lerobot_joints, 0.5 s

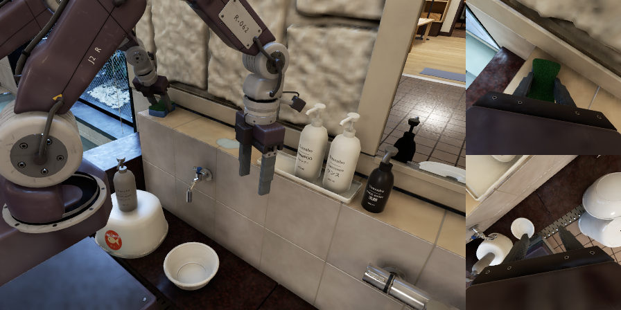R joints 23 29 104 -1 47 0, 400 -333 463, -1 0 -100, -37 -93 1, 70. L joints 1 50 86 -35 18 51, 621 244 415, 48 19 -86, 35 -94 0, 47. Torso joints 293. Camera -85 -644 851, 69 53 -50, 63 -78 4
{"right_j1.pos": 22.7, "right_j2.pos": 29.3, "right_j3.pos": 103.8, "right_j4.pos": -0.6, "right_j5.pos": 47.5, "right_j6.pos": -0.5, "right_grip.pos": 64, "left_j1.pos": 1.1, "left_j2.pos": 50.1, "left_j3.pos": 86.0, "left_j4.pos": -35.4, "left_j5.pos": 17.6, "left_j6.pos": 50.7, "left_grip.pos": 43, "t1.pos": 292.8}

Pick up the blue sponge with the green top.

{"right_j1.pos": 22.7, "right_j2.pos": 29.3, "right_j3.pos": 103.7, "right_j4.pos": -0.6, "right_j5.pos": 47.5, "right_j6.pos": -0.5, "right_grip.pos": 64, "left_j1.pos": -9.8, "left_j2.pos": 49.1, "left_j3.pos": 88.9, "left_j4.pos": -41.7, "left_j5.pos": 17.0, "left_j6.pos": 60.0, "left_grip.pos": 41, "t1.pos": 292.7}
